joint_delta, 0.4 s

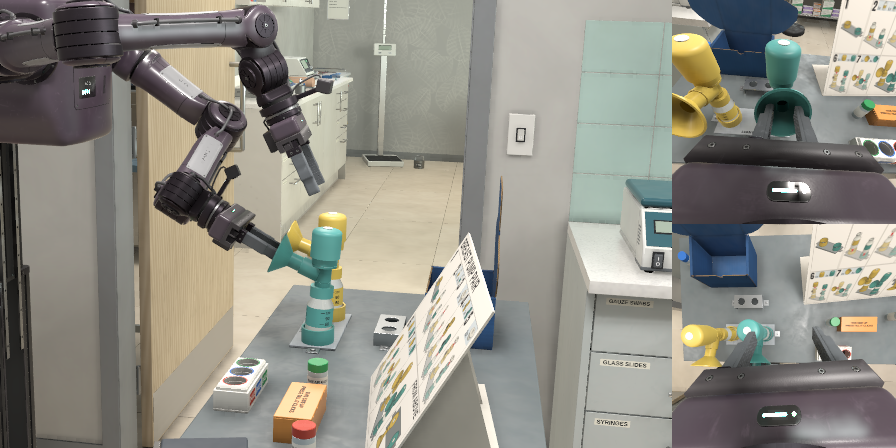R joints 100 40 -94 94 -74 -12 -44, 613 -168 1183, 44 4 -90, 10 -99 0, 80. L joints 57 6 -111 88 52 -81 -121, 529 -88 1035, 88 1 -47, 1 -100 0, 29. Torso joints 890. Base. Camera 922 -1736 1471, -16 96 -22, 98 18 3

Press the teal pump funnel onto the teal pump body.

R500500500499500500499500 L564449359468589460554502
